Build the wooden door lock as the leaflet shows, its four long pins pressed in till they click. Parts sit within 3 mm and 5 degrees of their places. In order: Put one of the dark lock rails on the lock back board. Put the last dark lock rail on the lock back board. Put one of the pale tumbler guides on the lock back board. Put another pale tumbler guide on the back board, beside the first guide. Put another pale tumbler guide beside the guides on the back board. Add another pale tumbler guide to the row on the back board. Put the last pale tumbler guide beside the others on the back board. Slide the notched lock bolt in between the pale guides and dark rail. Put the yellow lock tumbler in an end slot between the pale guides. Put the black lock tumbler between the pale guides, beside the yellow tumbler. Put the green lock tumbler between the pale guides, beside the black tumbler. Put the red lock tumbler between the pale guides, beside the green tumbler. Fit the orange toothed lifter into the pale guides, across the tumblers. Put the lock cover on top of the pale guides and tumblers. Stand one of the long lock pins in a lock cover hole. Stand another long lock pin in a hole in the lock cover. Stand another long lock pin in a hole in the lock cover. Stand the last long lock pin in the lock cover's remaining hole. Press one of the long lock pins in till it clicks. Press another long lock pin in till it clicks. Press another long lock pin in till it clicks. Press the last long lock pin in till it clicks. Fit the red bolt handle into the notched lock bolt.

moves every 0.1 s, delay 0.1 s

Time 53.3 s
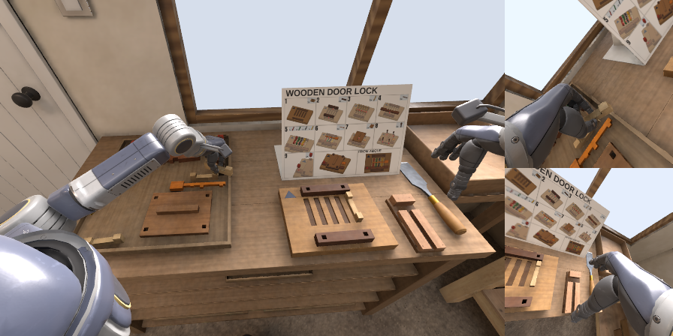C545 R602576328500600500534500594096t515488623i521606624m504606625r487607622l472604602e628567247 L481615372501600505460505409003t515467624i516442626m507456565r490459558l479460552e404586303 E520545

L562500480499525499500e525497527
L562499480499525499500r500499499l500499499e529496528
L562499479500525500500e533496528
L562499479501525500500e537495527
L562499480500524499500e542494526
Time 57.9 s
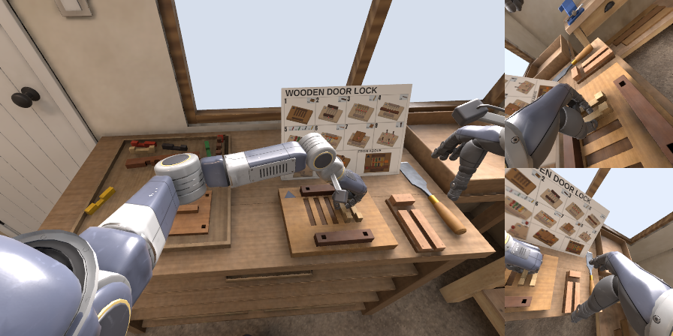C545 R602576328500600500534500594096t515488623i521606624m504606625r487607622l472604602e628567246 L570627344503600500401503490007t515469624i516440626m507455563r490458556l478458551e466583330 E520545

Lt500499500i500497500m500502503r500500503l501502502
Lt500499500m500501504r500501504l500501502
Li499498500m499501508r500503505l501502506
L499497499i499499500
L499495499m500500505r500501503
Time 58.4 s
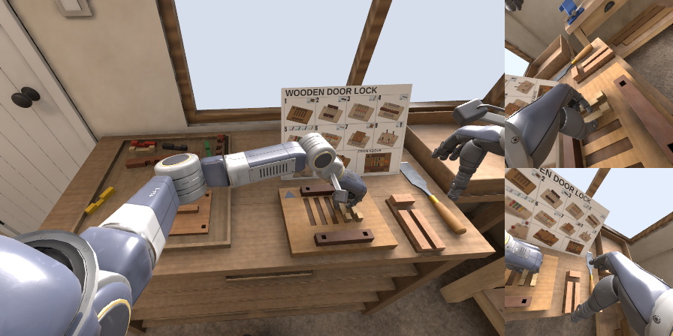C545 R602576328500600500534500594096t515488623i521606624m504606625r487607622l472604602e628567246 L570627344503600500401503490008t515470624i516437626m507456567r490459560l478460554e466583330 E520545

L498489499500499500500m500500502l500500502
L495484500500498500500m500500502r500500502e497490504
L484478504500495500500m500500502r500500502l500500502
L470475508500491500500r500500502
L454481513500486500500
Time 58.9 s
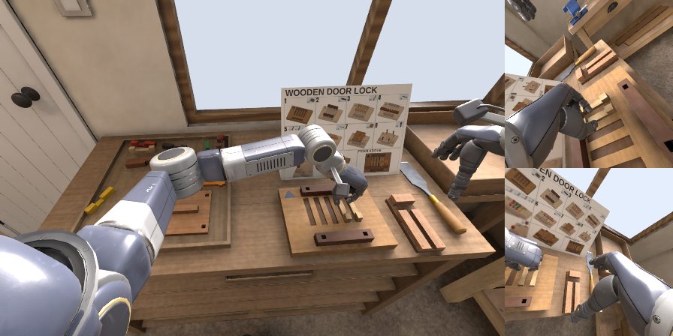C545 R602576328500600500534500594096t515488623i521606624m504606625r487607622l472604602e628567246 L567620344503600500401503486008t515470624i515436626m506457573r490461564l479460558e463579332 E520545

L443490516500482500500r500499501e450501496
L438497516500479500500r500499501e447503491
L438499516500477500500e450506486
L439499517500475500500e454506483
L439500517500474500500e458504481
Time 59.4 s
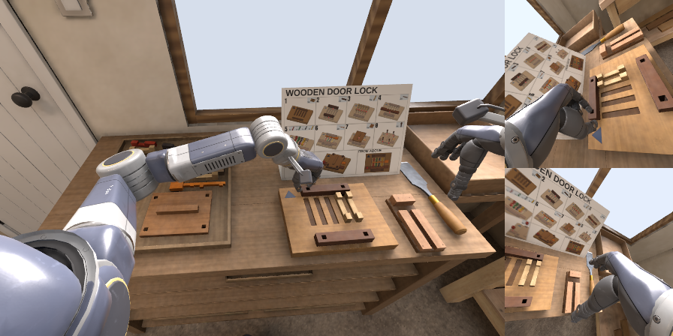C545 R602576328500600500534500594096t515488623i521606624m504606625r487607622l472604602e628567246 L538615353503600502412504453008t515470624i515436626m507457574r490460566l479460559e437580328 E520545

L438501517499473500500e461506478
L438500518500473500500e466506477
L439500517500473501500e471504478
L439500517500473501500e474503478
L439499517500473501500e476502478
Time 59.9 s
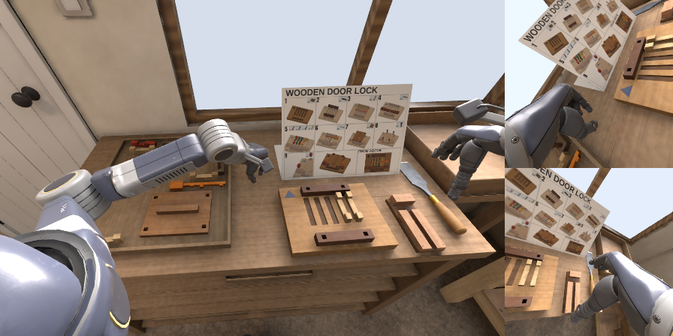C545 R602576328500600500534500594096t515488623i521606624m504606625r487607622l472604602e628567246 L504615363503600503446504416008t515470624i515436626m507457574r490460566l479460559e415583316 E520545

L439499517500475500500e478502477
L439500517500477500500e481502478
L440501517500479501500e483502479
L444503516500482501500e486502481
L450506514500486501500e489503482
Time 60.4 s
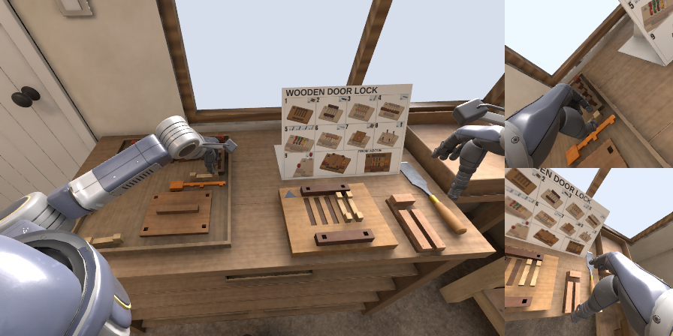C545 R602576328500600500534500594096t515488623i521606624m504606625r487607622l472604602e628567247 L471615373501600504489504401008t515470624i515436626m507457574r490460566l479460559e403585303 E520545

L466512509500491500500e494506486
L482516504501494500500e499508491
L493514501
L499509500
L501504499
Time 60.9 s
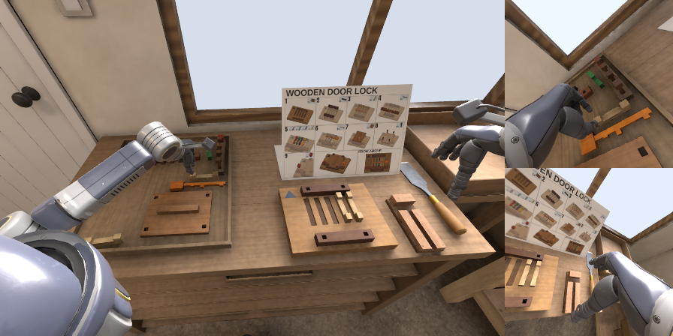C545 R602576328500600500534500594096t515488623i521606624m504606625r487607622l472604602e628567246 L455622378500600505506504400008t515470624i515436626m507457574r490460566l479460559e400588296 E520545

L501502499
hold
L500500499
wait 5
L501500498
hold
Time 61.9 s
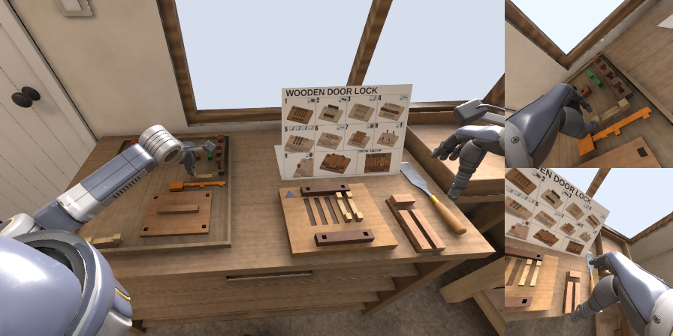C545 R602576328500600500534500594096t515488623i521606624m504606625r487607622l472604602e628567246 L455623378500600505506505400008t515470624i515436626m507457574r490460566l479460559e400589295 E520545

hold
hold
L500504499t500502500i500498500
L500510498
L500512498
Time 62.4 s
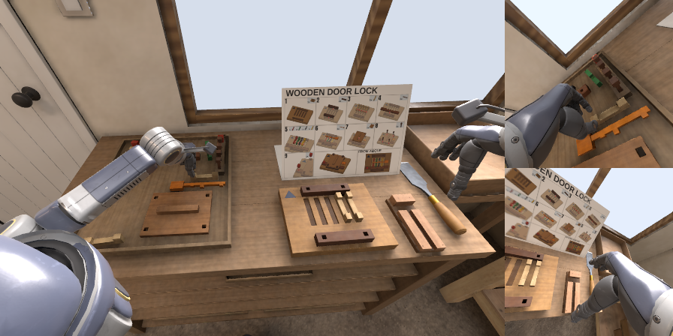C545 R602576328500600500534500594096t515488623i521606624m504606625r487607622l472604602e628567247 L455625378500600505506505400010t515471624i515435626m507457574r490460566l479460559e401590295 E520545

L500510499499500500500
L500505499
L500501499
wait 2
L500500499t500495500i500506500
hold
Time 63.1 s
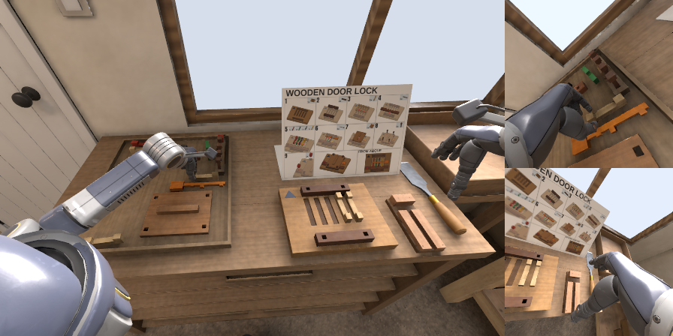C545 R602576328500600500534500594096t515488623i521606624m504606625r487607622l472604602e628567247 L455629378500600504506504400011t515472624i515434626m506456574r490460566l479460559e401592294 E520545

L500500499t500495500i501507500
Lt500495500i501507500
Lt500499500i500503499
Lt501495498i501507497m500500499r500500499l500500499
L500499499t501491497i502510496m500500497r500500497l500500497
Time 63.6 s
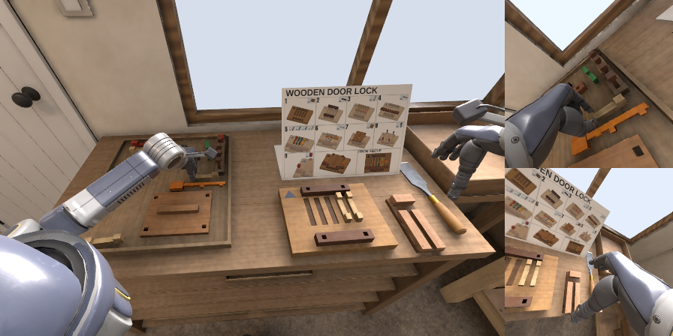C545 R602576328500600500534500594096t515488623i521606624m504606625r487607622l472604602e628567247 L455629378500600504506504400004t515468625i516441626m506456574r490460566l479460559e401592294 E520545

L500491499i502508497l501500497
L500480499m500500497r500500497e497489507
L500468499i501508497m500500497r500500497l501499498e496482510
L501461499m500500497l500500498e497480512
L507463497500502500500e499481513
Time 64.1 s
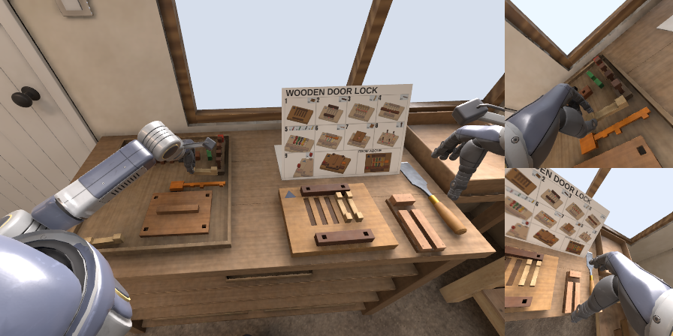C545 R602576328500600500534500594096t515488623i521606624m504606625r487607622l472604602e628567246 L455619378500600504506504400003t515467624i516442625m507456569r490460561l479460556e400588296 E520545

L516470495500506500500i501508498m500500497r500500497l500500498
L532481492500510500500
L547491488500515499500e513496520
L556497486500519499500m500500497r500499498l500499498e515497521
L559499484500523499500e518498522
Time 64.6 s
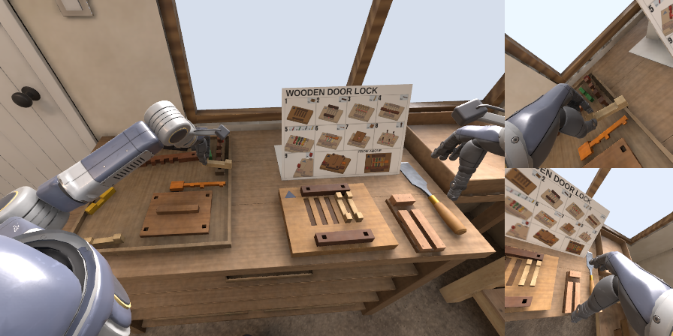C545 R602576328500600500534500594096t515488623i521606624m504606625r487607622l472604602e628567246 L472608374501600504487504401003t515467624i516442626m507456566r490460558l479460553e403581305 E520545

L560499484500526499500e520499522
L560499484500528498500t501491497m500499498r499499499l500499499e523499522
L560499485499529498500e526498523
L560500485499530498500e529498523
L560500485499530498500r500498499e532497523
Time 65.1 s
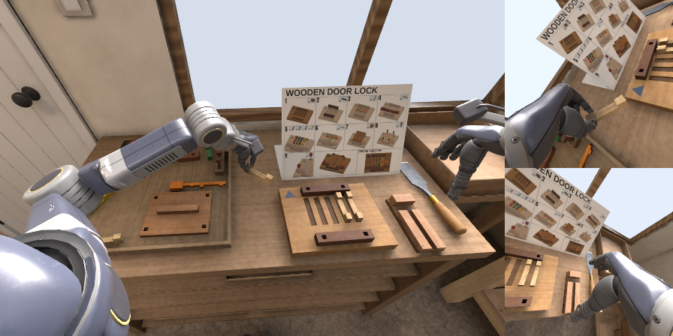C545 R602576328500600500534500594096t515488623i521606624m504606625r487607622l472604602e628567247 L505608365504600501440503420003t515467624i516441626m507455563r490458557l478458551e414580317 E520545

L560499485499530499500
L560499485499529499500
L560500485499527499500
L560501485499525499500e550496517
L558504485499524499500e551495513
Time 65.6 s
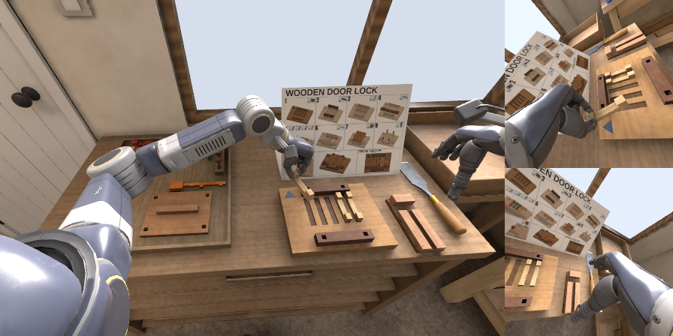C545 R602576328500600500534500594096t515488623i521606624m504606625r487607622l472604602e628567246 L539608357504600496407503463003t515467624i516441626m507455563r490457556l478458551e436578329 E520545

L552512487500520499500e548500507
L543520489500515499500
L526524492500510499500
L510523496500506499500
L501516499
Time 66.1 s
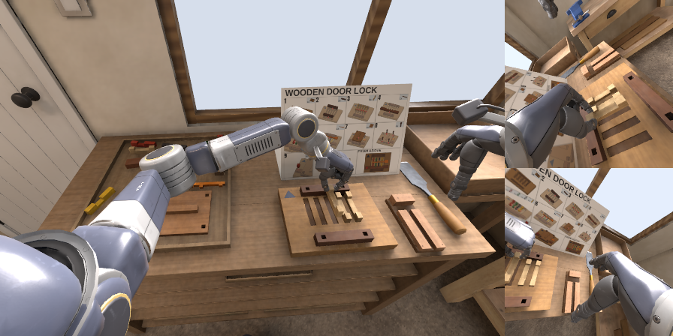C545 R602576328500600500534500594096t515488623i521606624m504606625r487607622l472604602e628567246 L561617351503600494400503492003t515467624i516441626m507455563r490457556l478458551e459579332 E520545

L499509499
L498504500
L499502500
hold
hold
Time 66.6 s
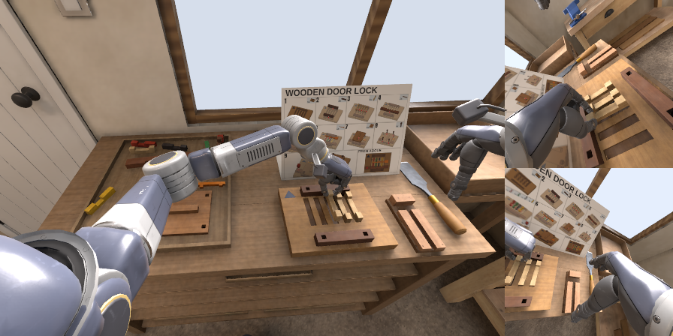C545 R602576328500600500534500594096t515488623i521606624m504606625r487607622l472604602e628567246 L561621351504600493400503493003t515467624i516441626m507455563r490457556l478458551e460582331 E520545

hold
hold
Lt502491498i501509497
L498499500
hold
L498499499
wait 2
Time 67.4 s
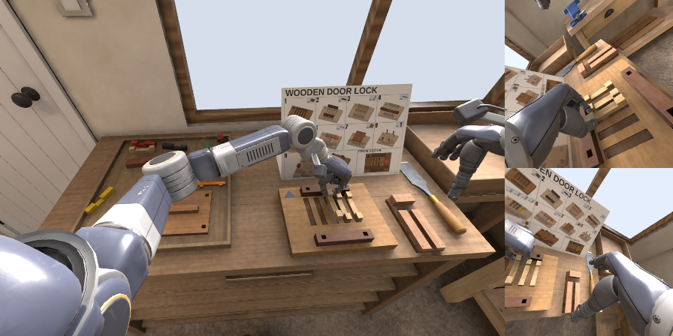C545 R602576328500600500534500594096t515488623i521606624m504606625r487607622l472604602e628567246 L561621351504600494400504493004t516467624i516442626m507455563r490457556l478458551e460582331 E520545

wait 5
L499503499500501501500
L500506499501502502500
L500507499501502501500
L499505499
hold
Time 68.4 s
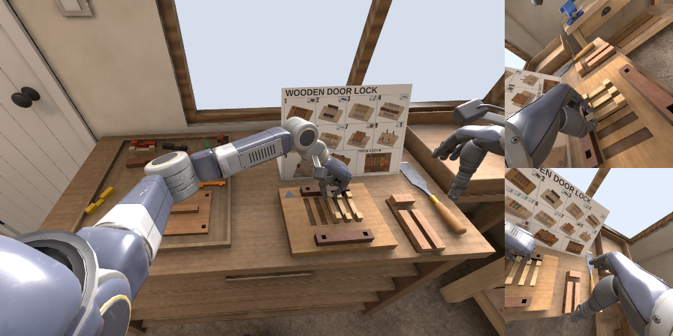C545 R602576328500600500534500594096t515488623i521606624m504606625r487607622l472604602e628567246 L561624351502600494400502495004t516467624i516442626m507455563r490457556l478458551e461583331 E520545

hold
hold
L499500499t500496499i500504499
L499501499t499500500i500501500
Lt500502500i500498500
Lt500503500i500497500
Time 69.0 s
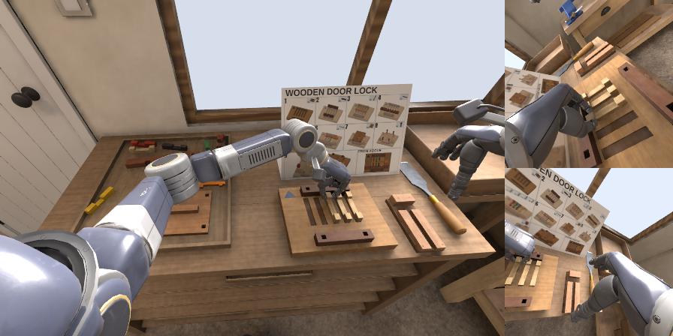C545 R602576328500600500534500594096t515488623i521606624m504606625r487607622l472604602e628567246 L561625351502600494400502495004t516467624i516441626m507455563r490457556l478458551e461583331 E520545

Lt501503500
Lt500502500
Lt499500500i500498500m500501505r500502503l501502502
Lt499499500m500501504r500504505l500501503
Lm500501508r500501505l501502506
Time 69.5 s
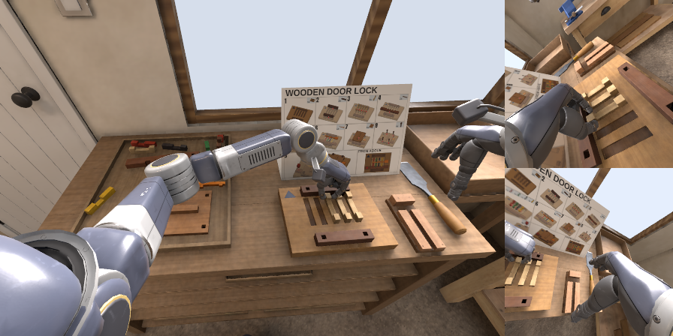C545 R602576328500600500534500594096t515488623i521606624m504606625r487607622l472604602e628567246 L561625351502600494400502495009t516471624i516438626m507455563r490457556l478458551e461583331 E520545

L499497499r500501503
L499495500m500500505r500500502l501501504
L498489500500499500500r500501503l500500502
L495483500500498500500m499500502r500500503l500500502e497490504
L484477504500496500500m499500502r500500502e486488504
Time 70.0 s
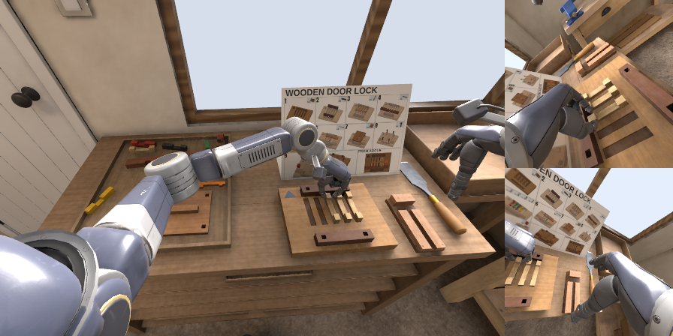C545 R602576328500600500534500594096t515488623i521606624m504606625r487607622l472604602e628567246 L561622351502600494400502495008t515470625i516437626m507456572r490460562l479461558e461582331 E520545

L470475510500494500500r500500502e475491502
L454481516500491500500e462497498
L443490519500489500500m500500501e454503493
L439496521500487500500r500500501e451505488
L438499521501486500500e452505484
